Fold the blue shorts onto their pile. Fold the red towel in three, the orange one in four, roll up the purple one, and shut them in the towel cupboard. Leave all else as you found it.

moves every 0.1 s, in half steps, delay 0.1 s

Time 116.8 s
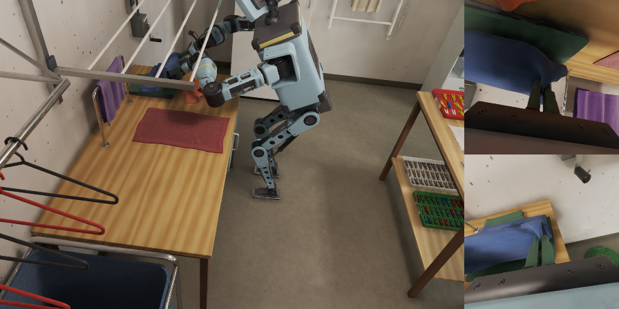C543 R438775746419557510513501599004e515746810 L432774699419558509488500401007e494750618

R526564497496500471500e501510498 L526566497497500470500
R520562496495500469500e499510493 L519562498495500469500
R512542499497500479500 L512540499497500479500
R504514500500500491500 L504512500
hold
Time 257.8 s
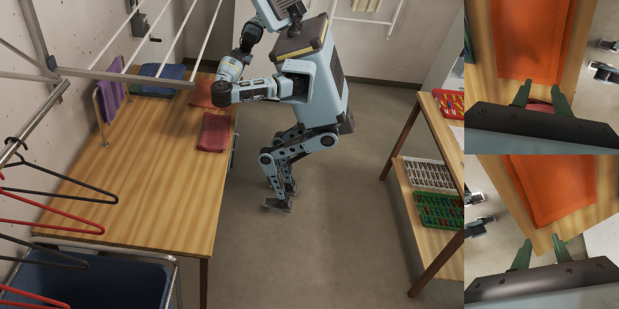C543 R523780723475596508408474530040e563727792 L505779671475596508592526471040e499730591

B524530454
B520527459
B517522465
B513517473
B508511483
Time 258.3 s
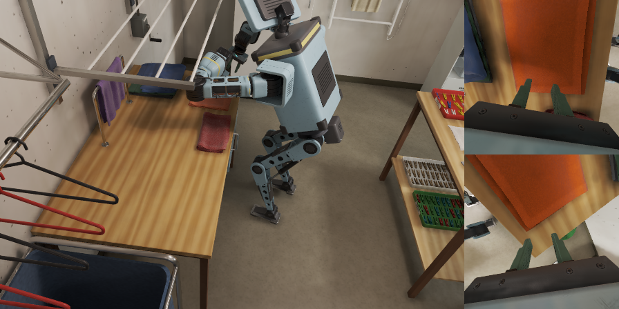C543 R517780727477596512414474544040e568727788 L490779678477596512586526456040e472730601

B503505493
hold
hold
hold
hold
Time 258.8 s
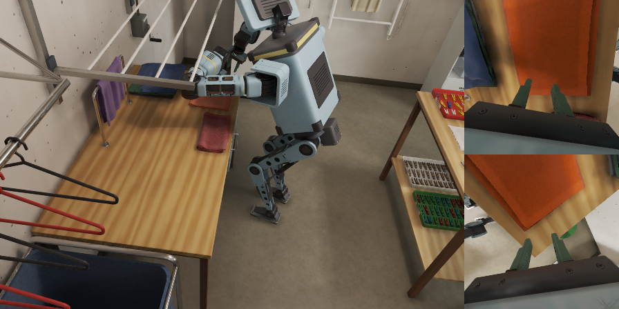C543 R517780728477596513416474547040e569727788 L488779680477596513584526453040e467730603

R499506497496514498500 L494506522496514498500
R499512497493528497500 L489512541493530497500
R499514497491534496500 L487516551491534496500
R499514497491536496500 L487514551491534496500
R500514496491536496500 L488514549491534496500
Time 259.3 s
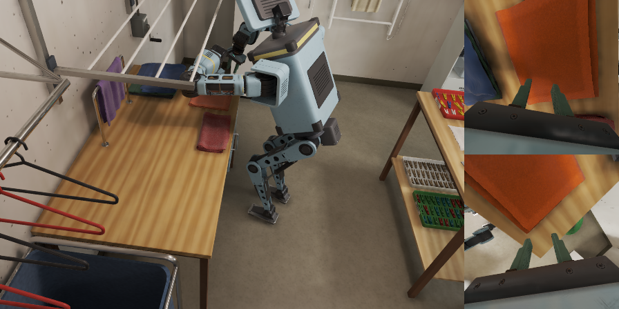C543 R516782728481597512424478561040e568729787 L486781687481597512576522439040e467730609

R500514496491534496503 L486514549491536496503
R498514495491534496500 L488514549491536496500
R498514495491534496500 L487512551491534496500
R498514495491534496500 L486514549491534496500
R500514496491534496500 L486514549493534497500
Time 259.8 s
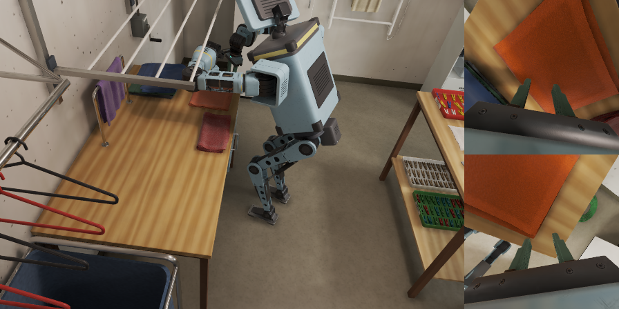C543 R516786727489599509448487584043e566733785 L483785701489599508552513416043e469731622

R500514496491534496500e499508497 L488514549494534495500
R498514495491534496500 L488514549491534496500
R498514495491534496500 L486514549491536496500
R498514495491534496500 L486512549491536496500
R498512495491534496500 L486512549493534497500
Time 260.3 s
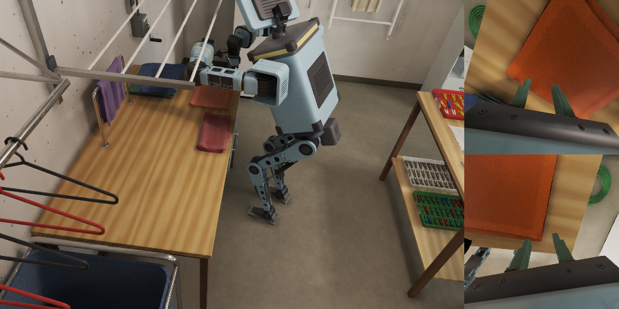C543 R516790725495600503477496597043e566736784 L480789715496600502523503403043e473732636

R498512495491534496500 L486514549493534497500
R498514495491534496500 L484514548491534496500
R498514495491532496500 L485512546493532497500
R499508497495520497500 L491506529496520498500
L498502510
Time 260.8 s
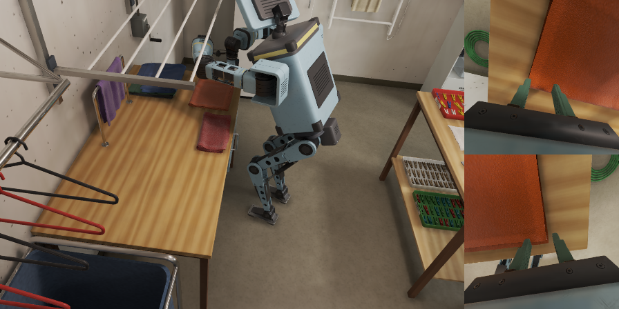C543 R515794724499600495509505599043e567741784 L476792728500600495491495400043e482733653

hold
hold
L500500500500500500500
L500500500
hold
R502500501
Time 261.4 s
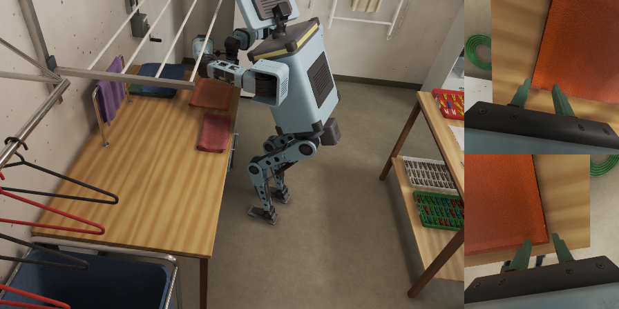C543 R515794724499600495512505599043e567741784 L476793729500600495488495401043e483733655

hold
hold
hold
R499518497496500500500 L502518501496500500500
R497536496491500500500 L504534502492500503500
R495544497491500500500 L506542505490500502500
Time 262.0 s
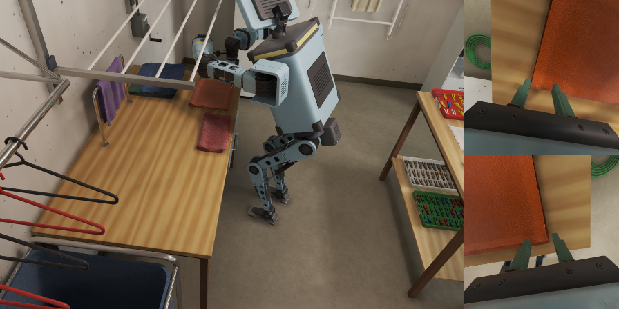C543 R515795723499600494512506599043e568742784 L476794729500600494488494401043e484733656

R494540499493500501500 L505538504491502500500
R496526498495500502500 L504524502
R498508499497500501500 L500508500499500502500
R500500500 L500500500
R500500500
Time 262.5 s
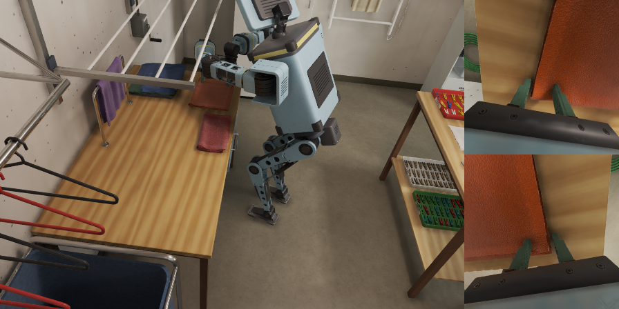C543 R514803723499599488512512599043e570747784 L477801730498599488488488402043e489737660

Re499492502
R500502500 L500502500
hold
R500504500
L500502500
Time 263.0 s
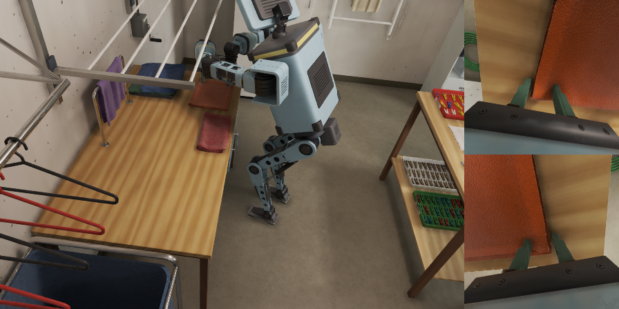C543 R514803723499599488512512599043e570746784 L477802730498599488488488401043e489737660

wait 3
R500504500 L500502500
hold
hold
L500502500
hold
hold
R500504500 L500502500
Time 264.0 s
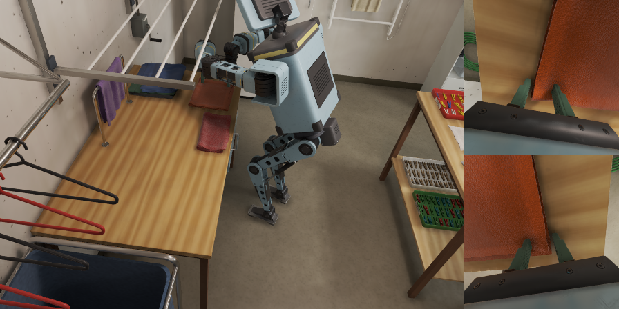C543 R514804723499599488512512599043e570746784 L477802730498599488488488401043e489737660

L500504500
R500506500
hold
hold
R500506500500500500494 L500504500500500500494
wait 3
R499504502501500498492 L499502502500500500491
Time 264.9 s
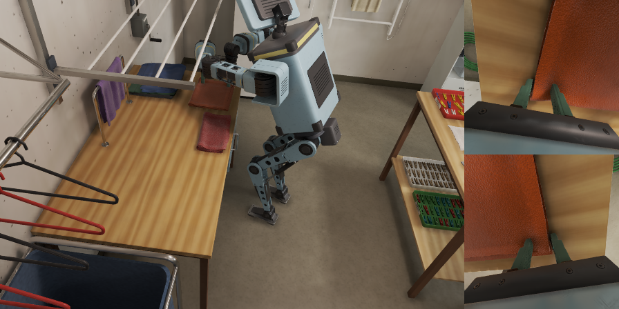C543 R514804723498599487512513598037e570747784 L477802729498599488488488402037e489738660

hold
hold
R501506503
R501506503502500501493 L499504502501500498495
hold
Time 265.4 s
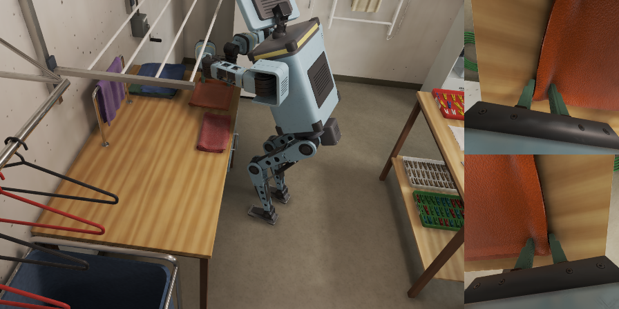C543 R514804722499599487512513598024e570747784 L477802729498599487488487402024e489737661

hold
hold
R500506504501500498493 L499504502500500500493
hold
L501504503
L501504503502500501500
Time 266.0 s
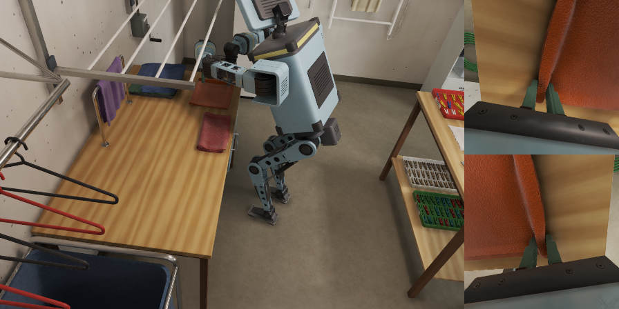C543 R514803722498599487512513598018e570747784 L477802729499599487488487402018e489737661

R501508503503500499492 L499504502502500501492
hold
hold
hold
R500508504503500499493 L499504502500500500493
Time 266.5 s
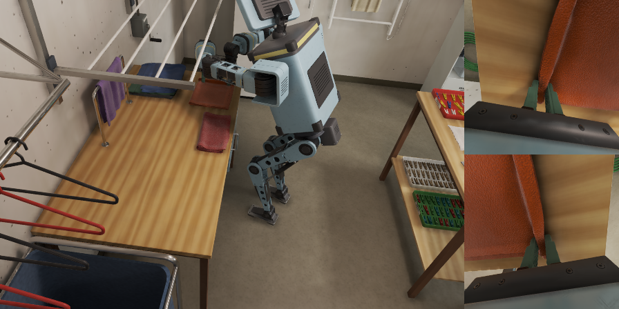C543 R514803722498599487511513598015e570747784 L477802729498599487488487402015e489737661

hold
hold
hold
R501508503501502498493 L499504502503500499493
Le495496497
R501508503500500500494
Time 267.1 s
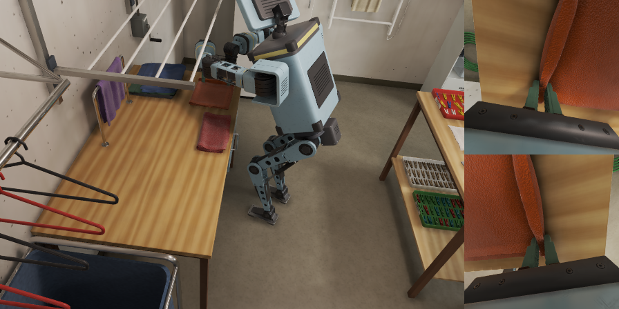C543 R514803722499599487512513598012e570746784 L477802729498599488488488402012e489737661

R503508504502500501494 L499504502500500500500
R503508504503500499494
hold
hold
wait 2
R501492498505500498500 L498488495504500500500
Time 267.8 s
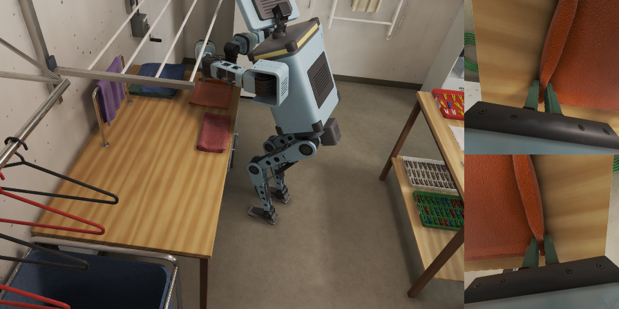C543 R514803723498599487512513598012e570747784 L477802729498599487488487402012e489737661

R501476494511500496500 L498474490509498500500
R499466488512500497500 L495464487512498499500
R499462484512502499500 L497460483512500499500
R498460471512502499500 L496458471512500499500
R495460458512500497500 L493458459512498497500
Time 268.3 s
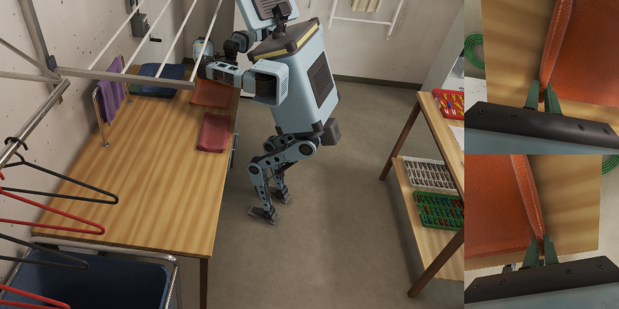C543 R514796720500600496513504599011e565743782 L477794726499600496488496401012e482734653

R494458451514500498500 L493458450514498498500e457480422
R493460448514500498500 L493458448514500498500
R496470447517500497500e440462445 L493468448517500497500
R494480446520500496500e437444437 L492478447519500498500
R492484446521500497500e441442432 L492484443521500499500
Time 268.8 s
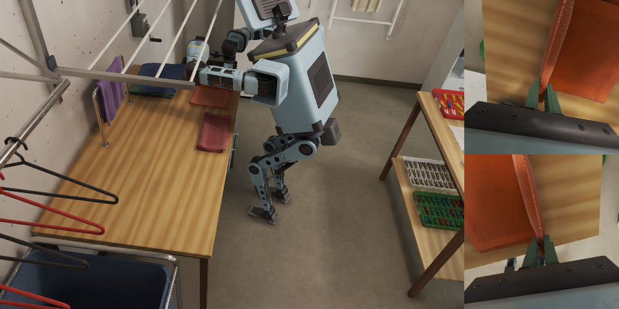C543 R512786706502599510512490599011e550736770 L475784713501600510489510401012e471730632

R495486449519500498500e450446432 L493486448521500499500
R497492468512500499500e471462458 L496492467512500497500
hold
L499498502500500500500
hold
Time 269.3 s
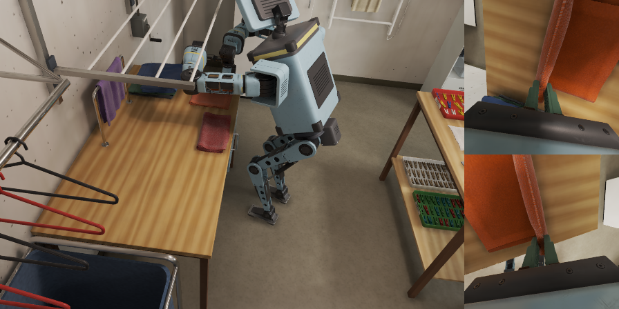C543 R511784698503598521512478597011e539724757 L474782704503598521489521403012e468731615

hold
R500500500 L500500500
R500500504 L500502504 B499501500
R501500507 L500502509 B498503500
R502500510 L499500511 B498505500
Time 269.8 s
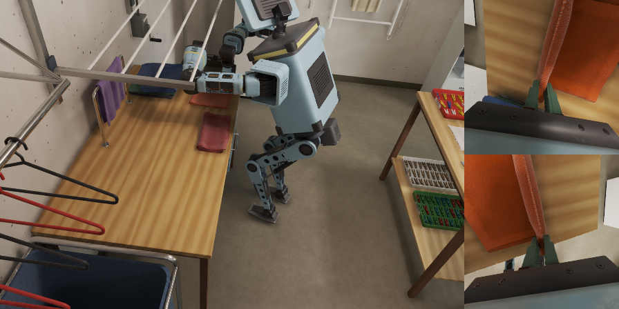C543 R511784698503598521512479597011e540724758 L474782705502598521489521403012e468731616

R501500512 L499498513 B497506500
R501500516 L499500517 B496507500
R501500521 L501500521 B495509500
R502500523 L501500522 B495510500
R501500525 L500500524 B495511500
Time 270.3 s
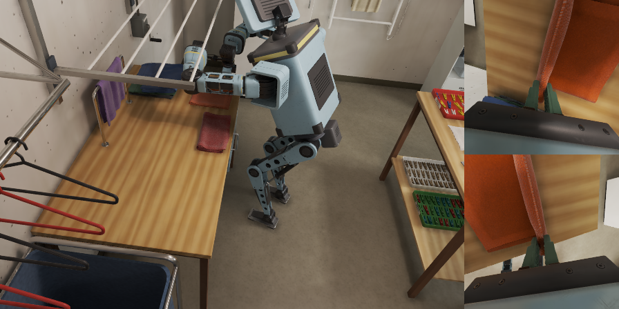C543 R511784698503598521512479597011e542724757 L474782705502598521489521403012e468732616

R501500527 L501500527 B494512500
R502500529 L500500529 B494513500
R503500530 L502498529 B493514500
R502500529 L501500531 B493514500
R501500531 L500500533 B493514500
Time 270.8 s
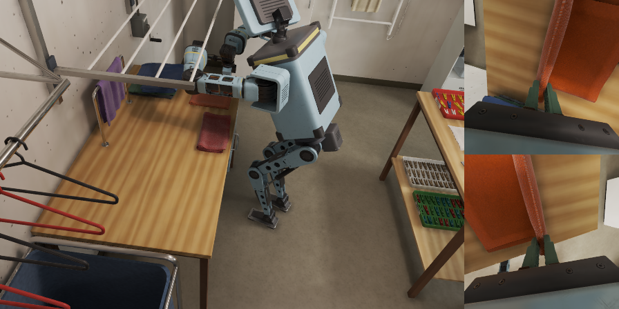C543 R511784698503598521512479597011e545724755 L474782705503598521489521403012e470732616

R502500534 L500500533 B493515500
R502500534 L500500533 B492515500
R503500530 L501500531 B492515500
R503498530 L503500530 B493514500
R503500532 L501500531 B494513500
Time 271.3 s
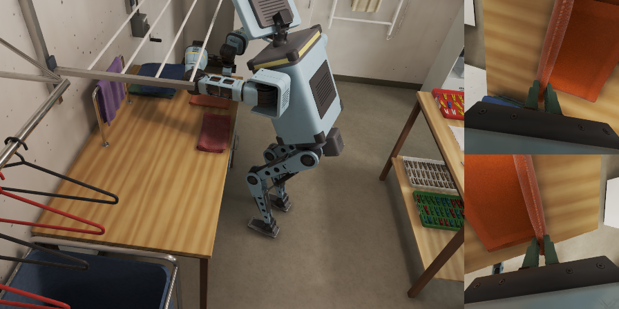C543 R511784698503598521512479597011e550724752 L474782704503598521489521403012e472732616

R502500529e516492517 L499500530e511492527 B494513500
R502500528e516492517 L500500529 B494512500
R502500523e516496514 L501500522 B494511500
R502500523 L501500522 B495510501
R501500521 L500500520 B496509500
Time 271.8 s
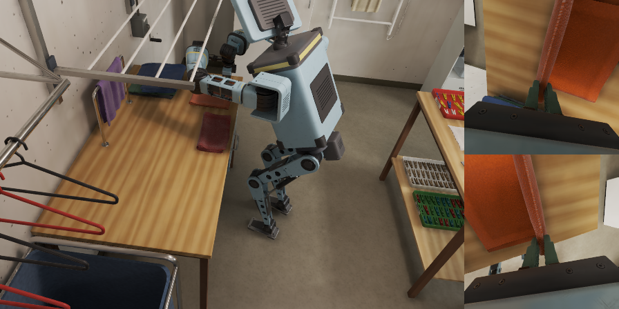C543 R511784698503598521512479597011e554723750 L474782704503598521489521403012e475730616

R500502518 L499502517 B496508500
R500500513 L500500513 B497506500
R500500509 L499498511 B498505500
R501500507 L498500508 B498503500
R500500504
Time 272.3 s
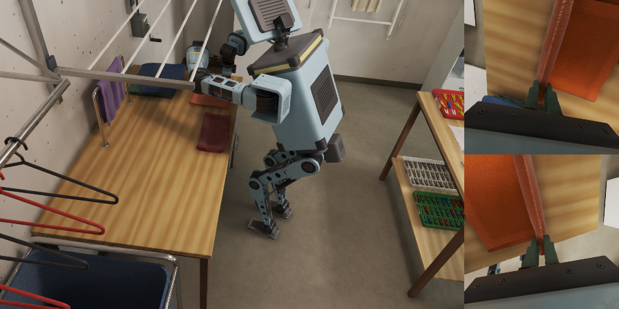C543 R511784698503598521512479597011e556723747 L474782704502598521489521403012e477730616

hold
hold
hold
hold
hold
hold
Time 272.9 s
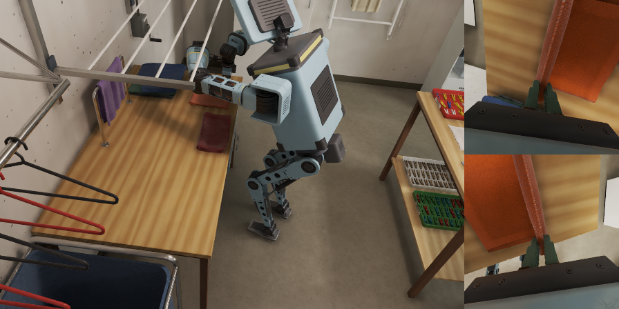C543 R511784698503598521512479597011e557723747 L474782704502598521489521403012e478730616

R500502487509500500500 L497504488509500500500
R498506472519500498500 L497508474519500498500
R495506464523500498500e449480449 L494508466524500496500
R497506465523500498500e450466446 L494506466524500496500
R499506469523500498500e450462437 L497508470523502498500
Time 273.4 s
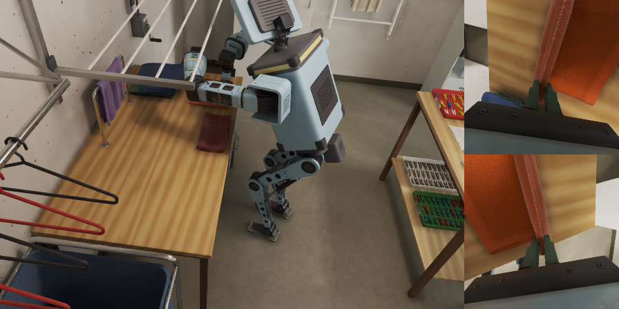C543 R510785693504594534511466593012e550721741 L473784699504594533489534406012e473734605

R499508469523500498500e454464434 L497510470523502498500
R497514465521500497500e454474428 L497516465521500497500
R496524463519500498500e458480425 L496522463521500499500
R496528461519500498500e462498427 L496528461521500499500
R496526463517500497500e466502427 L496526463519500498500
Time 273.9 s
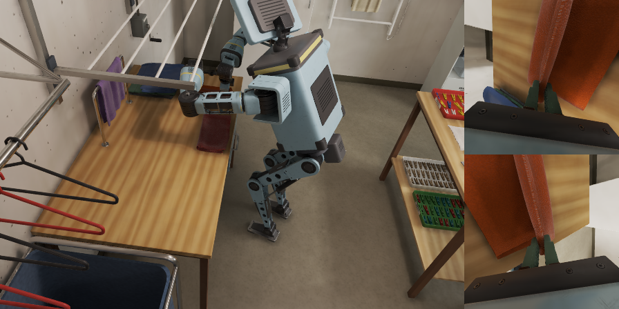C543 R509789684506585552510448585012e537713723 L472788690506586551489552415012e469742586

R497526468514500498500e474496433 L497528468514500498500
R498520477512500499500e482496445 L496520476513500500500
R499520479512500499500e485510453 L498520481512500499500
R500524482510500498500 L500526480510500498500
R499510488506500501500 L497508488507500499500
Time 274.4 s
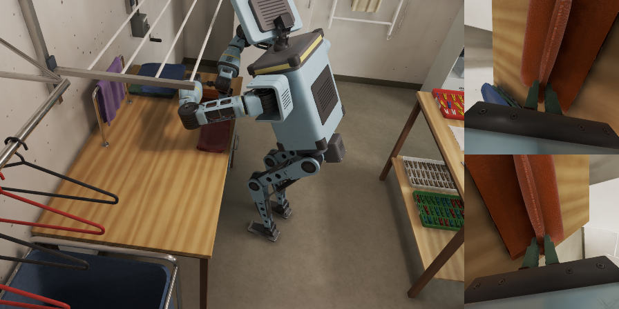C543 R509795676507578562509437577012e530714706 L471794683508578562491562422012e470748572

R500504496 L500504496503500499500
hold
hold
R499502488503502499500 L495504487502500501500
R498506477504502497509 L494506475504500500508
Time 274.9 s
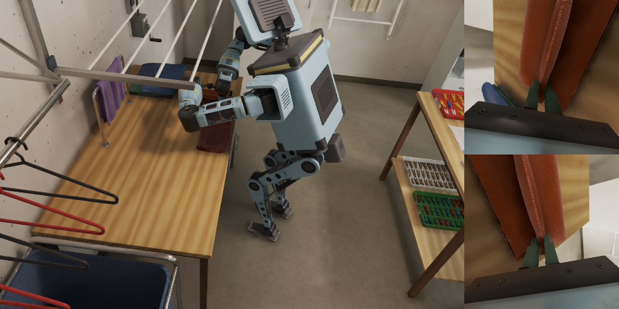C543 R508796675507577564509436576012e530716703 L471795682508577564491564424012e470750569

R499504479 L496504480
R499500493501500498510 L499500493502500501510
R500498500500500500507 L500500500500500500507
R501500498497500501500 L500500496498500499500
R497500483488500501500 L498500481488500501500
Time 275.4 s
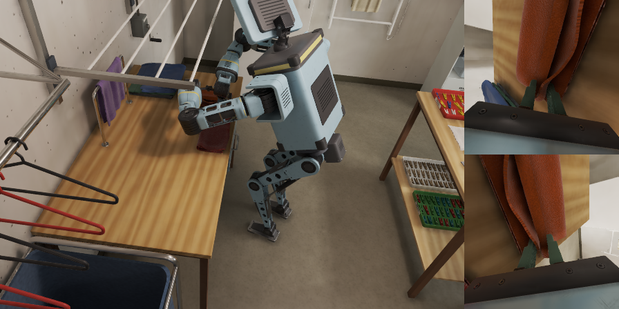C543 R508797672508576565509435575022e529717699 L470796678508575565491566425022e471750565

R495502469479500503500 L496500467477500502500
R496502461474500503500 L496502461472498502500
R496502461471500504500 L496502461472498502500
R496496463474500503500 L497498463474500503500
R496492467477500502503 L496490467477502502503
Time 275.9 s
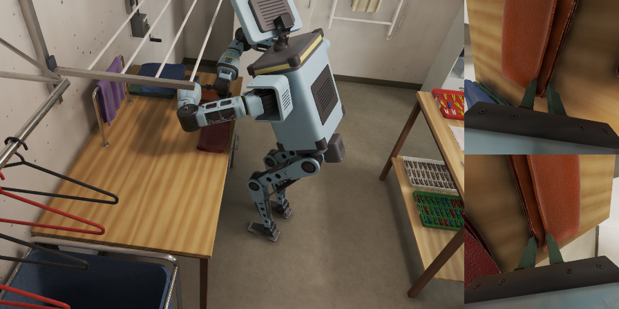C543 R507797663506588548511452587022e529718703 L469796669505587548490548413022e469745565

R496490467477500502500 L497488468477500502500
R496486471477500502500 L497486470475500501500
R500476480477500502500 L500476480477500502500
R502464490479500503503e514478540 L504464491479500503503
R504458495479500503500 L506458496479500503500
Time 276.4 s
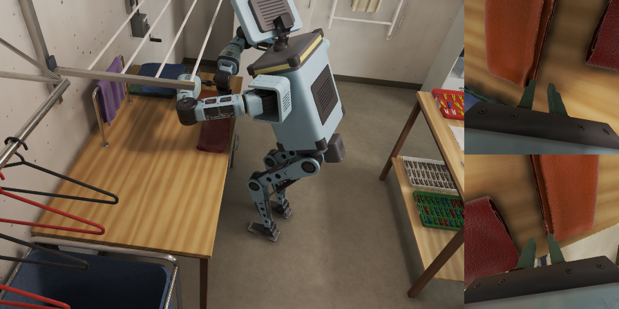C543 R506792656504596528512472595028e531718709 L469791662503596528489529405028e467739568

R504458497479500503500 L505456498478500501500
R504458497479500503500 L504458497478500501500e495460539
R504460497479500501500 L504460497479500501500
R502476496487500500500 L504474497488500503500
R501492498496500500503 L503492499496500500503
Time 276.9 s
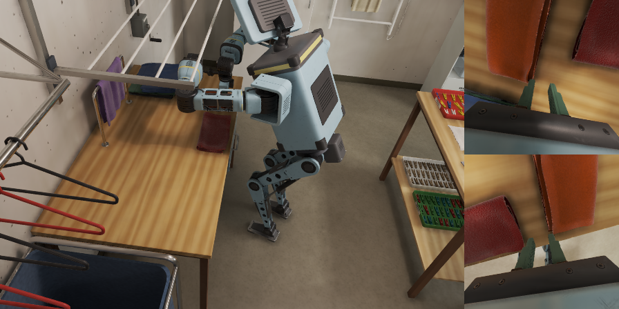C543 R507781655501600509512491599028e536714720 L470780661501600509488510401028e466729578

hold
L498500499500500500500
hold
hold
hold
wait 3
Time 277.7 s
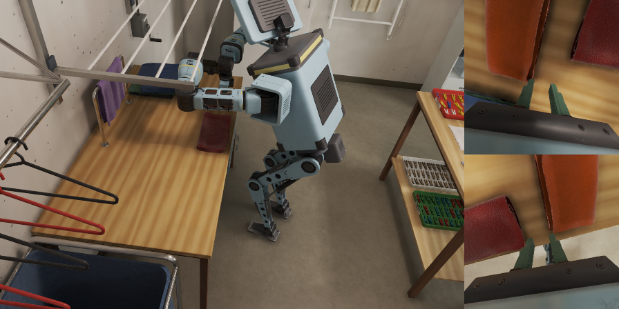C543 R507781655501600509512491599031e536714720 L470780661501600509488509401031e466728579

R498500499
hold
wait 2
B500501502
B501506508
L500500500 B503512516
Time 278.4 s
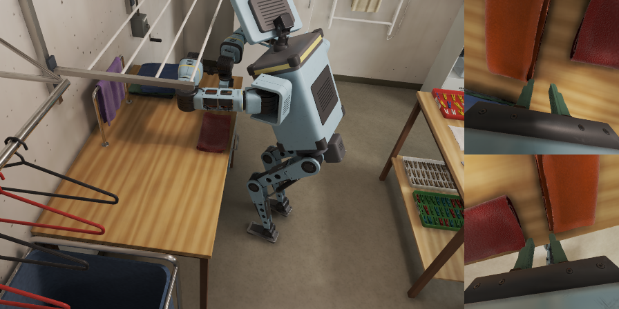C543 R507781654501600509512491599031e536714720 L470780660501600509489509401031e466728578

B505519525
R497502496 B506524532
B506529539
B506532543
B507535546
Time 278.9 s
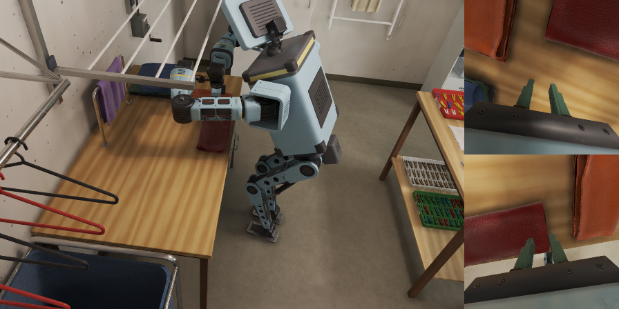C543 R495781634500600509500491600031e519714705 L458780636500600509500509400031e464728558

B507535547
B507535547
B507533545
B506531542
B505527537
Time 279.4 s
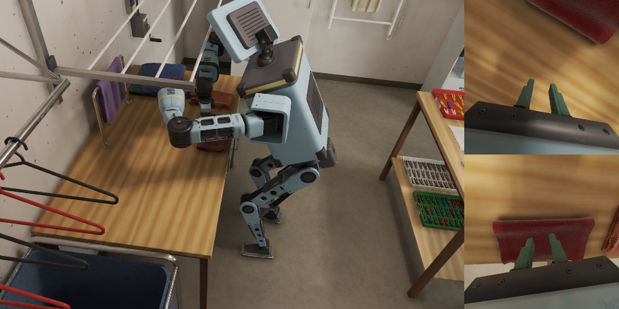C543 R482781601499600509483491598031e494714676 L445780597498600509517509402031e465728520

B505522530
B504517522
B502511514
hold
hold
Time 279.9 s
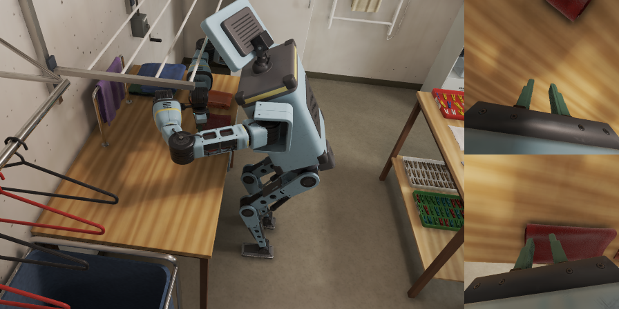C543 R478781584498600509474491596031e481714656 L442780576498600509526509404031e468728499

hold
hold
hold
hold
hold
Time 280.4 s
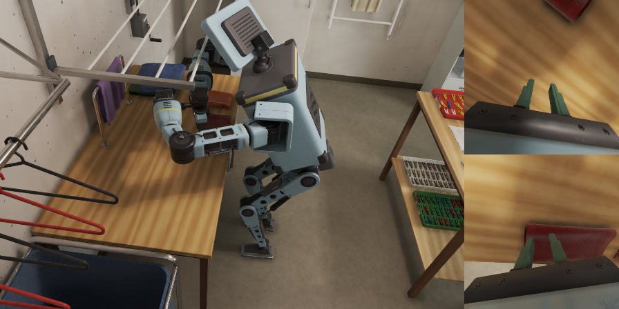C543 R478781584498600509475491596031e481714656 L442780576498600508526509404031e469728499

hold
R491500509495506497500 L494500499505486498500
R483498518487512494500 L489500499510474494500
R480498524486516493500 L487500499511468492500
R481498522486516493500 L487498499511468492500
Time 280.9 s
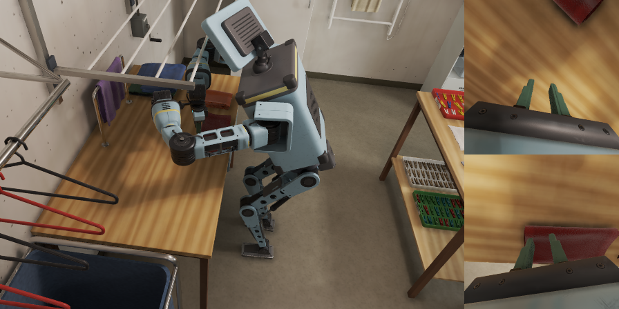C543 R476781587501600503480497598031e482715661 L440780576499599513538512408031e469729498

R482498520486516491500 L486498498512466493500
R480498519486516491500 L486500498511468492500
R479498521487516494500 L486500498511468490500
R480498524487516494500 L487498500511468490500
R481498522486516491500 L487498499510468489500
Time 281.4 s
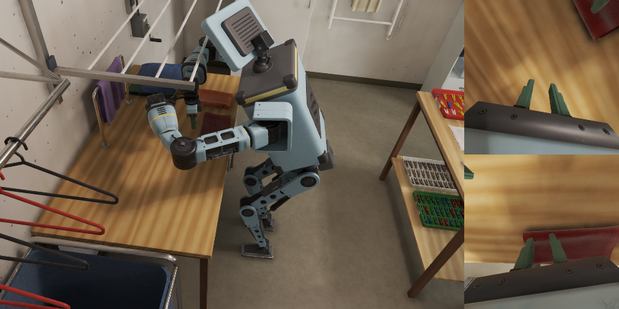C543 R471781593507599490496511599031e484719673 L436779576502597523565516426031e470732495

R481498522486516491500 L487498499510468489500e504502491
R481498522487516494500 L487500499510468489500e505500489
R481498522487516494500 L486500498510468489500
R481498522488516492500 L487498500510468489500
R479498521488516492500 L487498499510468487500
